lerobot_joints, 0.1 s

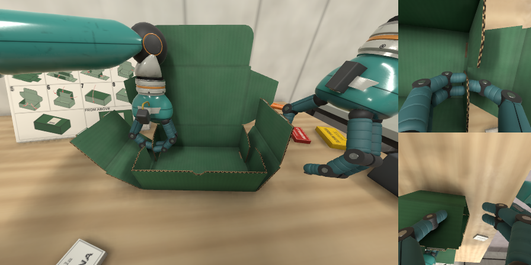R joints 74 75 -73 124 92 -60 -127, 372 -170 117, 0 33 -94, -99 -16 -6, 61, tips 0 -40 139, 12 38 140, -12 39 140. L joints 71 35 -61 82 73 -97 -31, 468 115 39, -14 8 -99, -2 100 8, 0, tips 0 10 128, 12 -5 130, -12 -6 128. Torso joints 476. Base. Head 0 33. Camera 195 -1 270, 84 0 -54, 0 -100 0
{"right_j1.pos": 73.9, "right_j2.pos": 75.3, "right_j3.pos": -72.8, "right_j4.pos": 123.6, "right_j5.pos": 92.3, "right_j6.pos": -60.2, "right_j7.pos": -127.5, "right_grip.pos": 49, "right_thumb_x.pos": 0.0, "right_thumb_y.pos": -40.0, "right_thumb_z.pos": 138.8, "right_index_x.pos": 11.5, "right_index_y.pos": 38.4, "right_index_z.pos": 139.8, "right_middle_x.pos": -11.5, "right_middle_y.pos": 38.9, "right_middle_z.pos": 139.8, "left_j1.pos": 70.6, "left_j2.pos": 34.5, "left_j3.pos": -61.0, "left_j4.pos": 81.9, "left_j5.pos": 72.8, "left_j6.pos": -97.1, "left_j7.pos": -30.7, "left_grip.pos": 0, "left_thumb_x.pos": 0.0, "left_thumb_y.pos": 9.8, "left_thumb_z.pos": 128.1, "left_index_x.pos": 11.5, "left_index_y.pos": -5.3, "left_index_z.pos": 130.4, "left_middle_x.pos": -11.5, "left_middle_y.pos": -5.5, "left_middle_z.pos": 128.3, "t1.pos": 476.5, "forward.pos": 0.0, "left.pos": 0.0, "turn_left.pos": 0.0, "pan.pos": 0.0, "tilt.pos": 33.0}

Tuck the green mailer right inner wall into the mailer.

{"right_j1.pos": 74.6, "right_j2.pos": 71.3, "right_j3.pos": -72.0, "right_j4.pos": 123.4, "right_j5.pos": 91.3, "right_j6.pos": -59.4, "right_j7.pos": -128.1, "right_grip.pos": 49, "right_thumb_x.pos": 0.0, "right_thumb_y.pos": -40.8, "right_thumb_z.pos": 139.6, "right_index_x.pos": 11.5, "right_index_y.pos": 38.2, "right_index_z.pos": 139.6, "right_middle_x.pos": -11.5, "right_middle_y.pos": 38.9, "right_middle_z.pos": 139.7, "left_j1.pos": 70.3, "left_j2.pos": 33.9, "left_j3.pos": -61.6, "left_j4.pos": 80.1, "left_j5.pos": 72.7, "left_j6.pos": -96.9, "left_j7.pos": -31.5, "left_grip.pos": 0, "left_thumb_x.pos": 0.0, "left_thumb_y.pos": -8.8, "left_thumb_z.pos": 114.9, "left_index_x.pos": 11.5, "left_index_y.pos": 10.5, "left_index_z.pos": 119.5, "left_middle_x.pos": -11.5, "left_middle_y.pos": 10.3, "left_middle_z.pos": 120.7, "t1.pos": 475.7, "forward.pos": 0.0, "left.pos": 0.0, "turn_left.pos": 0.0, "pan.pos": 0.0, "tilt.pos": 33.0}
